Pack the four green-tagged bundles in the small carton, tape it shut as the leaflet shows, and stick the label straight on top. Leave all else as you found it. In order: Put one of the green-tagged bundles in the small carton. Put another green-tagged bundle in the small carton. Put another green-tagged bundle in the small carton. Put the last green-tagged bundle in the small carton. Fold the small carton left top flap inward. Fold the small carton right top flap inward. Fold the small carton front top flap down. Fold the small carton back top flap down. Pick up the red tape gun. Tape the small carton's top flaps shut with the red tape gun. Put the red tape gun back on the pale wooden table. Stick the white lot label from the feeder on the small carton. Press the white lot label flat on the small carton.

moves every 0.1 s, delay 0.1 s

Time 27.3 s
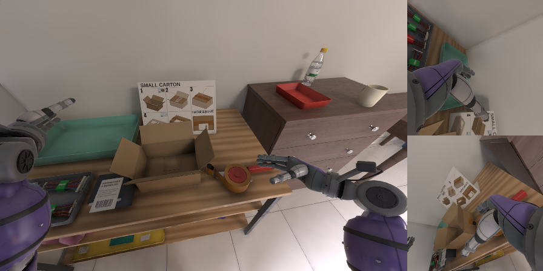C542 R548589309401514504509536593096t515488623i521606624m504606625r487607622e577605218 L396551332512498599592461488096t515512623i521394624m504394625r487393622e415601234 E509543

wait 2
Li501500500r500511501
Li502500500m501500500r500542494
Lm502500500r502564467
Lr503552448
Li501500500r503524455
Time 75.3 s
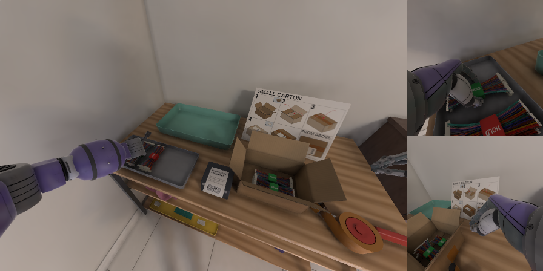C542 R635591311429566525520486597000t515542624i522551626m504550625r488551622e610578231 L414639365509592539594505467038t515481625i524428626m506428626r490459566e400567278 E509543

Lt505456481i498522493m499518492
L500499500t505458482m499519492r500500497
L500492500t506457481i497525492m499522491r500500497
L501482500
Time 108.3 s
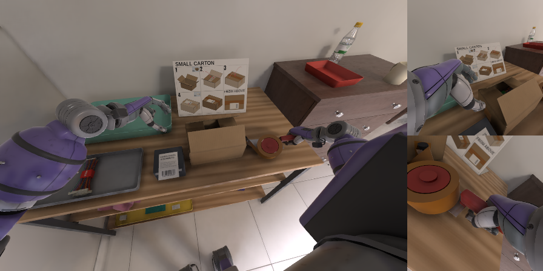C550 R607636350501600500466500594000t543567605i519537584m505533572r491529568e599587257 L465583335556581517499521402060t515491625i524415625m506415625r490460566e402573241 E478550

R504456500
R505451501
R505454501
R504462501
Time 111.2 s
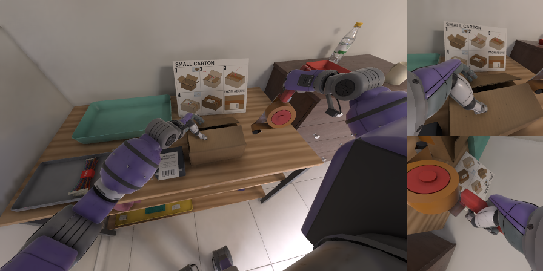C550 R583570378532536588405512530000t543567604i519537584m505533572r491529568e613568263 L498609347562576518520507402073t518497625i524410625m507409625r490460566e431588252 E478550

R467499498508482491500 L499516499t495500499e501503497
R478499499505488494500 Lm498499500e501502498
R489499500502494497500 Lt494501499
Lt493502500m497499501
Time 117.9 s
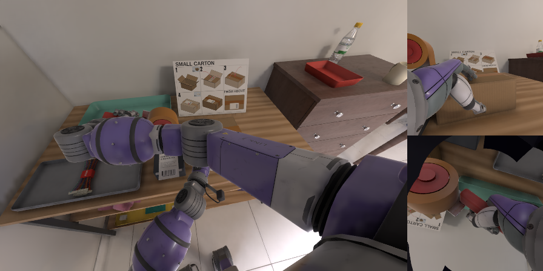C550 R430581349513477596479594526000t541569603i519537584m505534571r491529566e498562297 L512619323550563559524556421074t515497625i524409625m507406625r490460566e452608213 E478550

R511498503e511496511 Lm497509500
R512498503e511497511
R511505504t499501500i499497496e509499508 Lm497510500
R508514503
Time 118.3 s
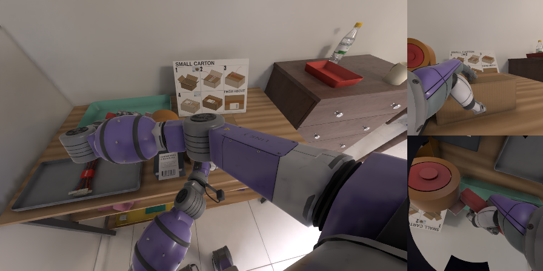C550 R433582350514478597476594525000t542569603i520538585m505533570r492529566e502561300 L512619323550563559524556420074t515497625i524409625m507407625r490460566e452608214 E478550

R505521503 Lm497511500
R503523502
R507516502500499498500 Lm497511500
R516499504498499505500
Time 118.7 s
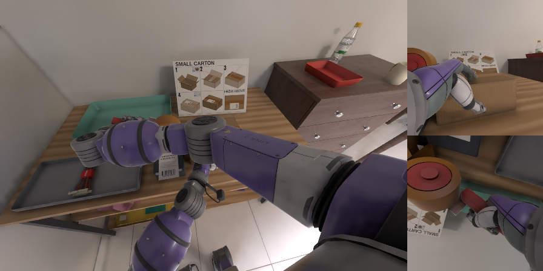C550 R434590350514478597476594525000t541569604i520538584m505533570r492529566e502565299 L512618323550563559524556420074t515497625i524409625m507407625r490460566e451608214 E478550

R524485506497499512500 Lm497512500
R527477507497499514500
R527477506497499514500
R528477506496500515500 Lm497512499
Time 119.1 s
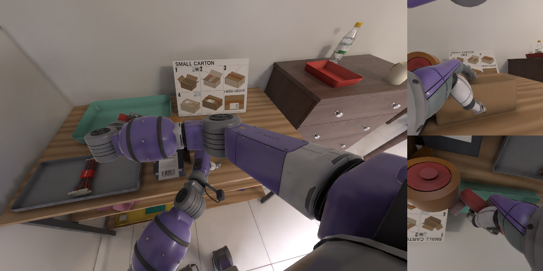C550 R443584352517486598456587520000t541569604i520538584m505533571r492529566e517566307 L512618323550563559524556421073t515497625i524409625m507408626r490460566e451608214 E478550

R529480506496500515500
R528482506497500515500
R516487504498500509500 Lm497513499
R494492500500500498500
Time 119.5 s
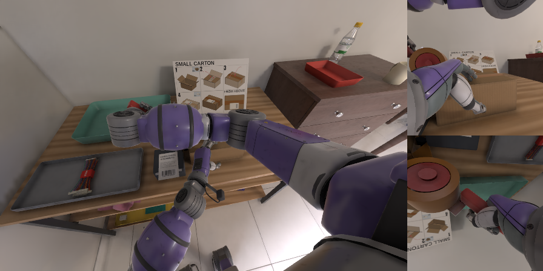C550 R454577354519496598436575516000t541568604i520538584m505533570r492529566e530567311 L512618323550563559524556421073t515497625i524409625m506408626r490460566e451608214 E478550

R482493498502500492500
R484489497501500493500 Lm497513498
R494482498
R496472499499500500500e493484505
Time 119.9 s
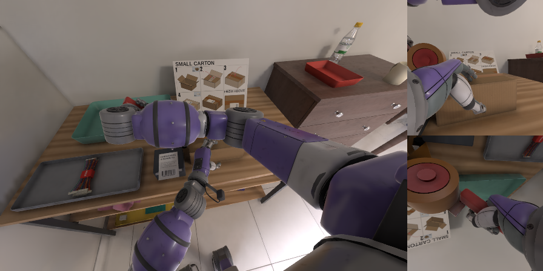C550 R449573353519494598440578517000t541568604i519537584m505533570r492529566e523564311 L512618323550563559524556421073t515497625i524409625m506408625r490460566e451608214 E478550

R498465499499500502500e495482506
R501460500499500504500e499482507 Lm498513499
R506459501498500505500 Lm498514499
R509460502498500506500
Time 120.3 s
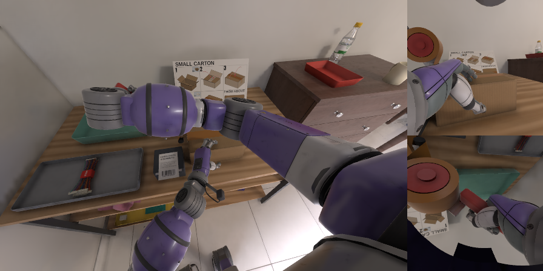C550 R449559353519496598436575516000t541568604i519537584m505533570r492529566e522557314 L512618324550563559523556421073t515497625i524409625m506409625r490460566e451608214 E478550

R508465502498500506500
R505475501498500504500
R503484501499500502500
hold
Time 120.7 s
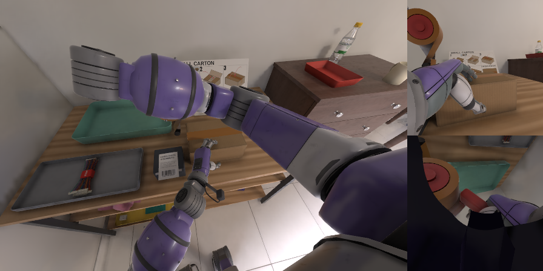C550 R452546354519500598430570514000t541568604i519537584m505533570r492529566e524553315 L512618324550563559524556421073t515497625i524409625m506409625r490460566e451608214 E478550

hold
R500499500
Lm498515499
R503500502499501500500
R510501505497502502500
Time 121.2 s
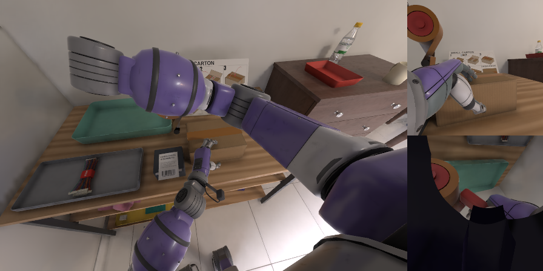C550 R452545354519499598429569514000t541568604i519537584m505533570r492529566e524553316 L512618324550563559524556421073t515497625i524409625m506409625r490460566e451608214 E478550

R524503511494504504500
R540505518491506507500 Lm498515498
R553506524489508510500
R560507527488509511500
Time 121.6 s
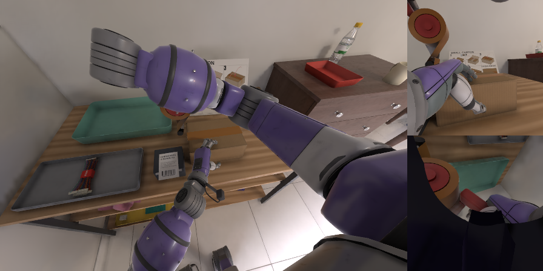C550 R464547359525510596424564513000t541568604i519537584m505533570r491529566e536557317 L512618324550563559524556421073t515497625i524409625m506409625r490460566e451608214 E478550

R564507528487509512500
R565507529486509512500
R564507528486509512500
R565508529486510512500
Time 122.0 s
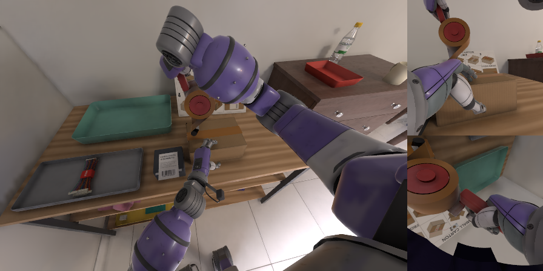C550 R491551371533533589415552513000t541568604i519537584m505533570r491529566e557560316 L512618324550563559524556421073t515497625i524409625m507409625r490460566e451608214 E478550

R564508529487510512500
R565507529487510513500
R565508528486510513500 L499504497
R565509527486510513500 L499497494
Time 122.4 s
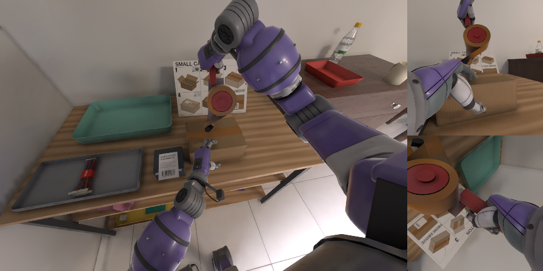C550 R518556383537554576409538517000t541568605i519537583m505533570r491529566e573560312 L512618324550563559524556421073t515497625i524409625m507409625r490460566e451608214 E478550

R566511523487510512500 L498489490
R565513514489511512500 L497481486
R565517506490512512500 L490477485499499501500m500498501
R564520499490513512500 L478481485499496504500m501489502e479497494
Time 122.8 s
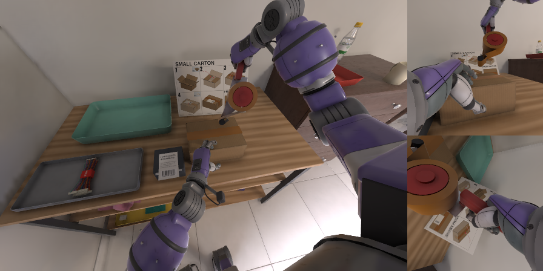C550 R546562391535572560406525525000t541568605i519537583m505533570r491529566e585559306 L511613319550564559524555420066t515497625i524409625m504423623r490460566e447607211 E478550

R564524494491514511500 L466488487498494507500m502488502
R561526490491514511500 L459493488498492509500m501491500
R559529486490514512500 L456494489498492509500m501496500
R557533483490515512500 L455495489498491510500
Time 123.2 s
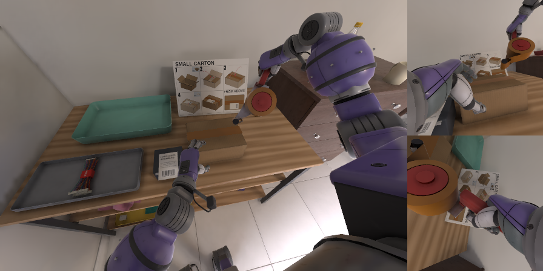C550 R572573388532584544410513541000t541567605i519537583m504533570r491529566e597560295 L496608313537570561526555421072t515497625i524409625m506410625r490460566e437605206 E478550

R554536480490516512500 L454495489498491510500e476492487
R550539477490516512500 L454496489498491510500e475491487
R546541473490516513500 L453495489498491510500e476490486
R540543470490516512500 L455496489498491509500e479490486
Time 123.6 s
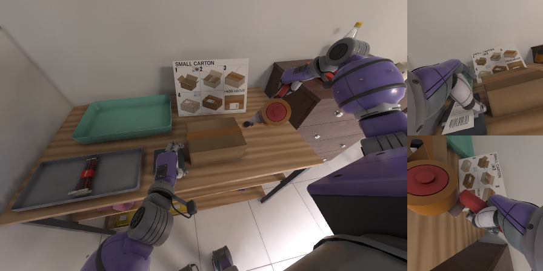C550 R594589379525593526420505559000t541567605i519537583m504533570r491529566e604565284 L476606309519576562528556422072t515497625i524409625m506409625r490460566e427602200 E478550

R536545466490517512500 L455496489498491509500
R531547464490517512500 L456496489498492509500
R527548462490517512500 L460496490498493509500
R522545463491515512500 L472497493499494507500
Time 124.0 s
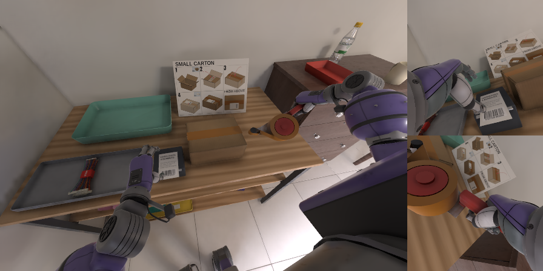C550 R609609364512599510436501577000t541567605i519537583m504533570r491530566e606574271 L456604304502579561530558424072t515497625i524409625m506409625r490460566e419597194 E478550

R517538467492513510500 L483498496500496504500
R511526477494509507500
R506515486496506505500 L498500500
R502506494
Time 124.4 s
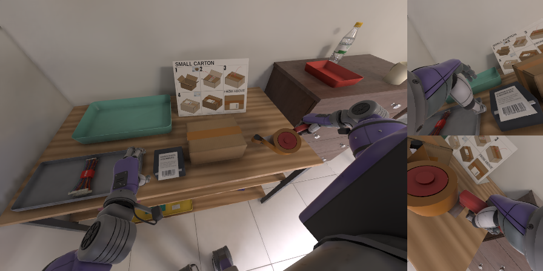C550 R615623352502600500449501586000t541567605i519537583m504533570r491530566e604579264 L450603302495579561530559425072t515497625i524409625m506409625r490460566e417596193 E478550

hold
hold
R499498500500500502500
hold
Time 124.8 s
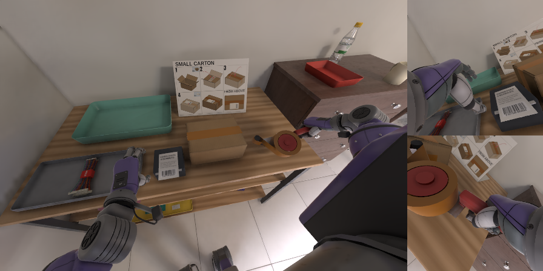C550 R615624351501600499451501587000t541567605i519537583m504533570r491530566e604579264 L450603302495579561530559425072t515497625i524409625m506409625r490460566e417596193 E478550

R500495504503498501500 L506501502500501499500
R499490511506496499500 L514502504500503497500e503503507
R498483520513493496500 L527503509501506494500e509507512
R497477528518490494500 L539504512502508491500e515511515
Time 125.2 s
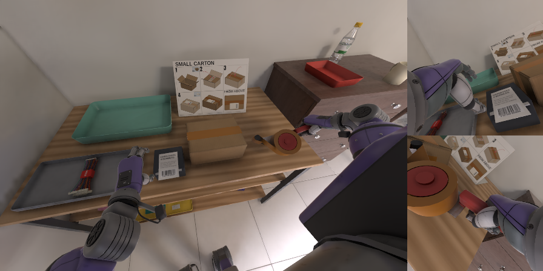C550 R615621356504599510446494584000t541567605i519537583m504534570r491530566e604579265 L456604304501579561529558424072t515497625i524409625m506409625r490460566e419597196 E478550

R496472530521488493500 L546505514502509490500e520513517
R494470529523487492500 L547506515502510490500
R490469526523487492500 L547506516502510489500
R487470523523488492500 L548506515502510489500
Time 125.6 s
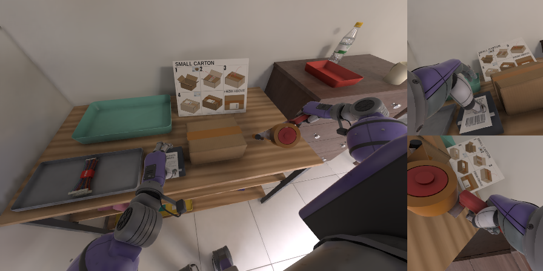C550 R612609370511590543429477567000t541567605i519537583m504534570r491530566e601581267 L476607311521576562527556422072t515497625i524409625m506409625r490460566e429603203 E478550

R485470519523488492500 L548505516502510489500e520507519
R483471515523488492500 L549506516502511489500e520506521
R480470512523487492500 L548506516502511489500e521505520
R477472508523487492500 L546507515502510489500e523505518
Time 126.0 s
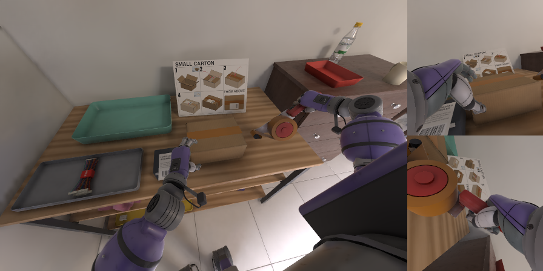C550 R605596378511568573416468543000t541567605i519537583m504534570r491530566e597585268 L497609318541569559524555420072t515497625i524409625m506409625r490460566e438606211 E478550

R475473504523487492500 L535510512502507492500e520503512
R475477501522488492500 L520515508501504496500e515503505
R479481500518489494500 L510518504e511502500
R485487499513492496500 L505519503
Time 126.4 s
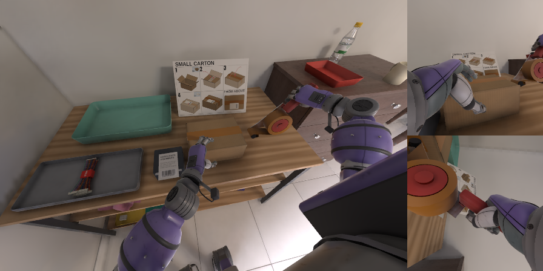C550 R595585380504540591407469517000t541567605i519537583m504534570r491530566e591590268 L508614322550565557522554419072t515497625i524409625m506409625r490460566e445607215 E478550

R492492499507496498500 L503518503
L502516502
L502509501
L501507501
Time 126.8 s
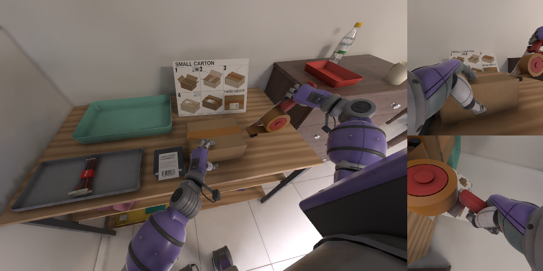C550 R593583380501534594405470512000t541567605i519537583m504534571r491530566e590591269 L510619323550564558522555420075t515497625i524409625m508405625r490460566e449608214 E478550

L500505501
Lm498506501
R499500500499500500500
R493501499 L500506501m497507501
R486503497500500499500 Lm497508500
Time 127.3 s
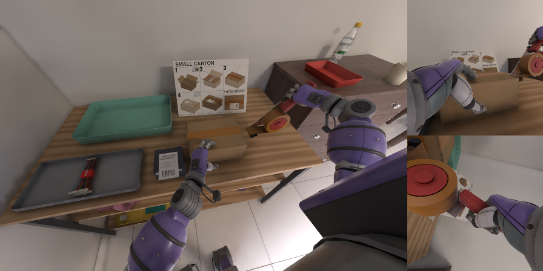C550 R593583380501534594405470512000t541567605i519537583m504534570r491530566e589591268 L510619323550564559522556420075t515497625i524409625m508405625r490460566e449608213 E478550

R482505496 L500507500m497509500
R481505496500501500500
R478503496 Lm497510501
R475501496499500500500 Lm496511501
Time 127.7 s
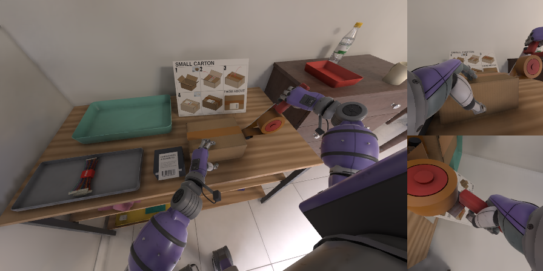C550 R585585378503533594405472513000t541567605i519537583m504534571r491530566e585595264 L510619323550563559522556420075t515497625i524409625m507405625r490460566e450608213 E478550

R477499496 Lm496512501
R483497497 Lm496513500
R488493498
R492488499t501505497 Lm497514500
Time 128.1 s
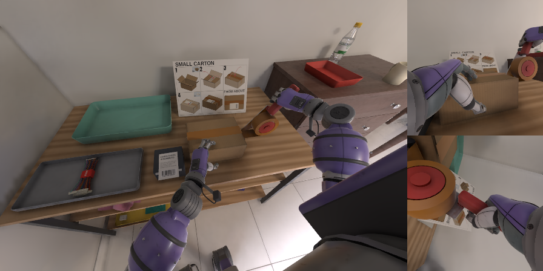C550 R577585376503532595404474512000t541566606i519536582m504534571r491530566e584596263 L510619323550563559522557421075t515497625i524409625m506406625r490460566e449608213 E478550

R495484500i500500499 Lm497515500
R496483500t502506496i500502500
R496483500i500503500 Lm498516500
R496483500t501506495i500504500
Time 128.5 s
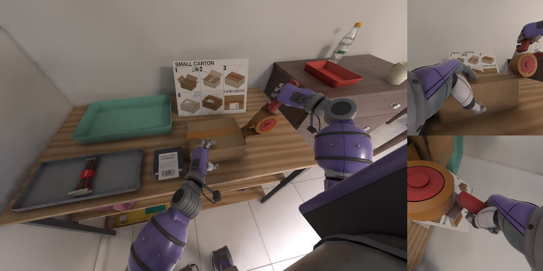C550 R576579376503532595404475512000t542565606i519537583m504534571r491531566e586595264 L510619323550563559522557421074t515497625i524409625m506406625r490460566e449608213 E478550

R497485500 L499508500m498516499
R497485499 Lm498517499
R497486499t498505497
R496489500 Lm497517499
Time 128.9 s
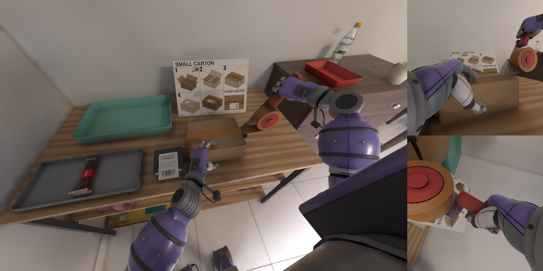C550 R575572376503532595404475512000t543566604i519539583m504534570r491531567e588593265 L510619323550563559522557421074t515497625i524409625m507407625r490460566e449608213 E478550

R495495500498500505500t497504498
R495501499498500507500 Lm497518499
R497511499498501510500
R500520500497501513500t500506496
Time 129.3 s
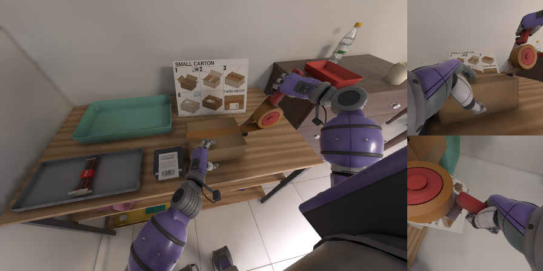C550 R574571376502532595404474511000t540565606i519538583m504534571r491531567e587594265 L510619324550563559522557421074t515497625i524409625m506407625r490460566e449608213 E478550

R505527501495501518500 Lm498519499
R510530502495501523500
R512532502494501525500 L500509499496500499500
R511532502494501526500 Lm499519498
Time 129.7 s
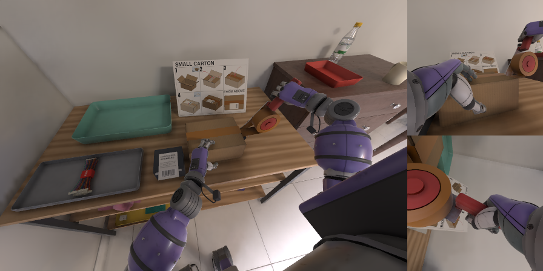C550 R578582377497535594410458513000t540563607i518538584m504534571r491532568e582597264 L509619324550563560523557421073t515497625i524409625m505408625r490460566e449608213 E478550

R509529502494501525500t501509494
R506525502494501524500t502509494
R503508501t503509494 Lm498517499
R501493500t504509494 L501509499
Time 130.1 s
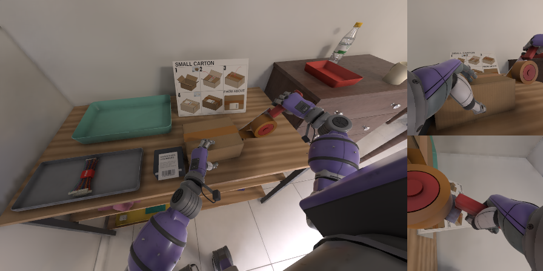C550 R583593378488538592422440515000t541562607i518538585m504534571r491532568e579598267 L509618324550563560523557421072t515497625i524409625m506411624r490460566e449608213 E478550

R507480500t503509493 L501504496m498516500
R516477501 L500496493
R527485500491504509500 L498486488m499515499
R537499499485506508500t496504499 L495478485497499501500
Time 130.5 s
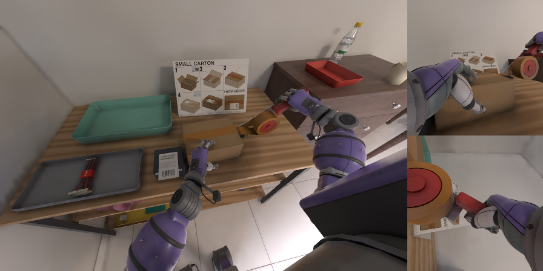C550 R588586378487539591424437516000t545568602i519540584m504534571r491532568e585594268 L509616321550564559523555420068t515497625i524409625m505419626r490460566e447607212 E478550

R540512496479508505500t492505499 L488476482498495505500m501495500e489499492
R539520493474509504500t490504500 L480481480498490509500m502487501e497500485
R534525490472510504500 L473488479498486513500m502486501e504501479
R530527487471510504500 L470490478498483515500m501491500e510501477
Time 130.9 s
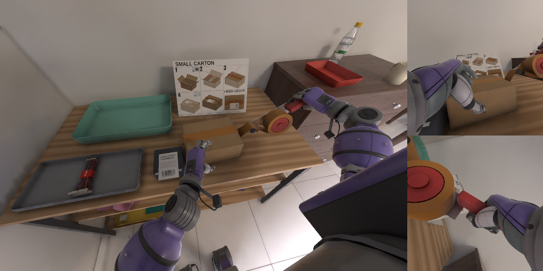C550 R605593375494565576431442543000t538568604i519540584m504535571r491532568e596587265 L503608314539569561526555421069t515497625i524409625m506416625r490460566e445607206 E478550

R524528484472510503500t500503498 L470493478498482515500m500496500e513501477
R520528481472510503500 L470493478498482515500m500498500
R514529479472509503500 L470493479498483515500
R510530476471509503500 L469493479498482515500
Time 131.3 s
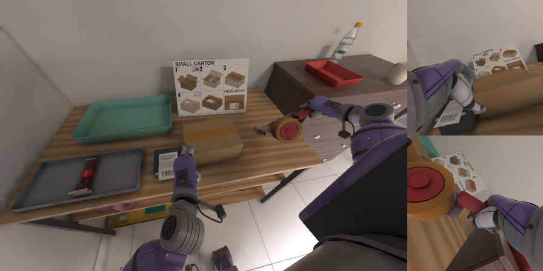C550 R614606368501589546441463571000t538568604i519540584m504535571r491532568e604580263 L489605305508576564533559426072t515497625i524409625m506410625r490460566e450607197 E478550

R505530473471509503500 L468493479497482516500e512498485
R501528473473509504500e507492498 L470494480497483515500e504499493
R499522477478508503500 L475495483498486513500e495500501
R499515484484505503500t502503498 L481497488499489510500e491501506
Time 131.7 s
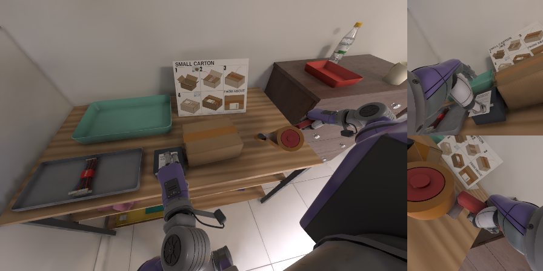C550 R616620356502600510451492587000t538569604i519540584m504535571r491532567e607576262 L476602296477577559537563432073t515497625i524409625m506409625r490460566e452607194 E478550

R499506492491503502500t503503498 L489497493500493506500e493500507
Rt503503497
Rt498510492
Rt494514489
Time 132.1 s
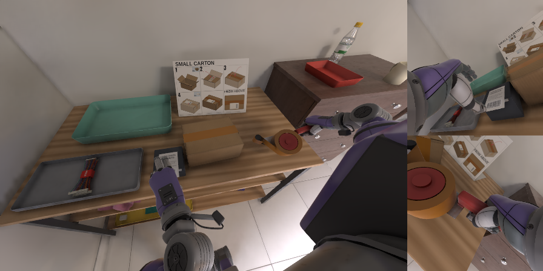C550 R616623352501600499455501589000t541569604i519540584m505535571r491531567e608575262 L472601293467575557538566435073t515497625i524409625m506409625r490460566e450607195 E478550

Rt493515488
hold
R499499499500500502500t498512489
hold
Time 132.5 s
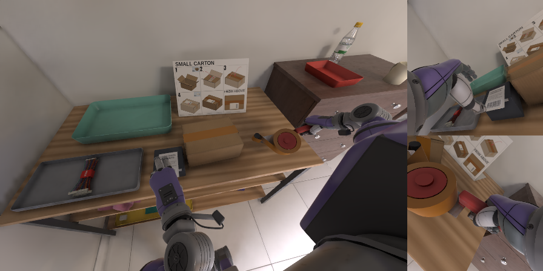C550 R616623352501600499455501589000t538573602i519541584m505535571r491531567e608575262 L472601293467575557538566435073t515497625i524409625m506409625r490460566e450607195 E478550

Rt499512489
Rt499512489 L499500500
Rt499512489
Rt499512489
Lt500501500
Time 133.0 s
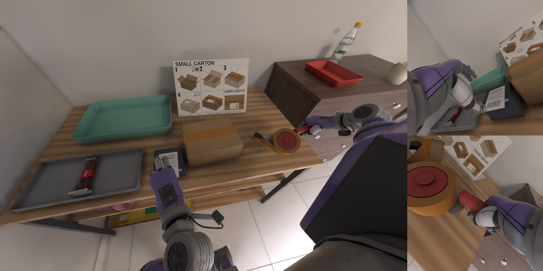C550 R616623352501600500455501589000t541573601i520542585m505535571r491531567e608575262 L471601293467575557538566435073t515497625i524409625m506409625r490460566e450607195 E478550

Lt500503500i498496501m499510498
Lt500509500i495491500m498531485
Lt500512499i493488499m499544462
Lt500512498i493490498m501534456
Lm501516469
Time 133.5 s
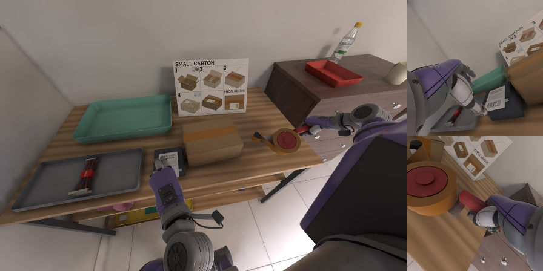C550 R616623352501600500455501589000t541573601i520542585m505535571r491531567e608575262 L471601293467575557538566435069t515507624i518398625m505449599r490460566e450607195 E478550

hold
Lt501501500m500501494
hold
hold
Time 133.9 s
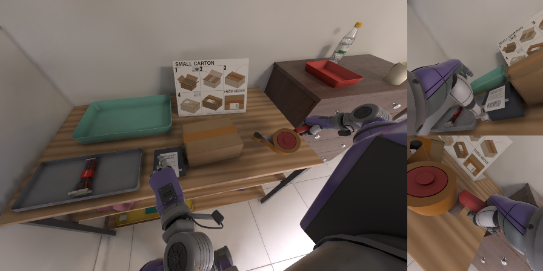C550 R616623352501600500455501589000t541573601i520542585m505535571r491531567e608575262 L471601293467575557538566435072t515513623i515395624m506457576r490460566e450607195 E478550

R497504499 Lt500491501i500504501
R495510499499499502500 Lt500488501i500510501
R491519498500498503500 Lt500489501i500512501
R490524499 Lt499489500i500510500
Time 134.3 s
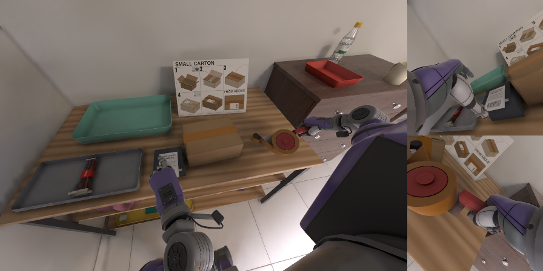C550 R615626352501600499454501589000t541573601i520542585m505535571r491531567e607577262 L471601293467575557538566435058t515503624i515403626m506457575r490460566e450607195 E478550

R492524498 Lt499487500i500510500
R496518499 Lt500487500i500512500
R498513500 Lt500488500i500511500
R499510500 Lt500489500i500511500
